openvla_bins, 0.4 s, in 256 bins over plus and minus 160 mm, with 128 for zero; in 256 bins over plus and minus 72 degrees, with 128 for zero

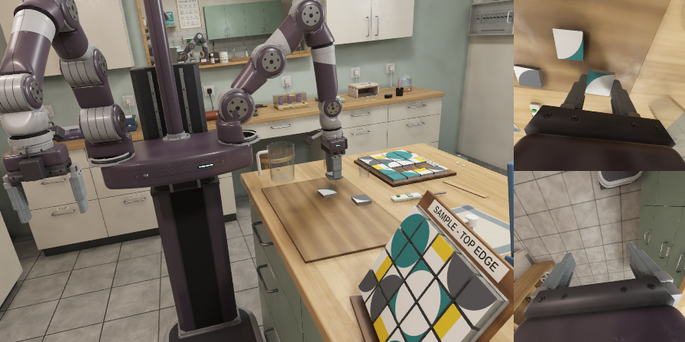R -392 75 703, 9 93 36, 97 -16 18, 94. L 258 3 1215, 13 92 36, -17 -34 92, 45. Base. Camera 515, -9 -93 -35

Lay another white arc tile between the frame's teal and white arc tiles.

128 128 128 128 128 128 255 179 124 116 128 126 127 106 128 128 128
